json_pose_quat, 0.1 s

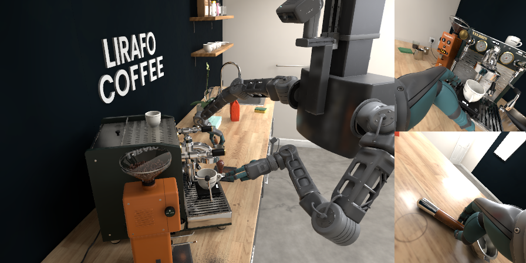R 178 -771 14, 0 1 -100, -97 25 0, 15, tips 16 36 122, 21 65 125, 4 66 125, -13 62 122. L 346 -136 191, 46 -73 -51, -86 -50 -6, 96, tips 15 10 124, 23 -103 125, 6 -105 126, -10 -40 66. Base. Camera 814 801 800, -28 -88 -38, -95 32 -4
{"right": {"position": [0.178, -0.771, 0.014], "rotation": [0.002, -0.613, 0.790, 0.004], "gripper": 0.015, "thumb": [0.016, 0.036, 0.122], "index": [0.021, 0.065, 0.125], "middle": [0.004, 0.066, 0.125], "ring": [-0.013, 0.062, 0.122]}, "left": {"position": [0.346, -0.136, 0.191], "rotation": [0.222, 0.745, -0.449, 0.440], "gripper": 0.096, "thumb": [0.015, 0.010, 0.124], "index": [0.023, -0.103, 0.125], "middle": [0.006, -0.105, 0.126], "ring": [-0.010, -0.040, 0.066]}, "base": [0.000, 0.000, 0.000]}

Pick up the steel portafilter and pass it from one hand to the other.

{"right": {"position": [0.181, -0.770, 0.022], "rotation": [0.007, -0.620, 0.785, 0.000], "gripper": 0.000, "thumb": [0.018, 0.059, 0.112], "index": [0.020, 0.047, 0.119], "middle": [0.004, 0.058, 0.122], "ring": [-0.013, 0.060, 0.121]}, "left": {"gripper": 0.072, "thumb": [0.015, -0.004, 0.125], "index": [0.023, -0.090, 0.126], "middle": [0.006, -0.094, 0.126]}}
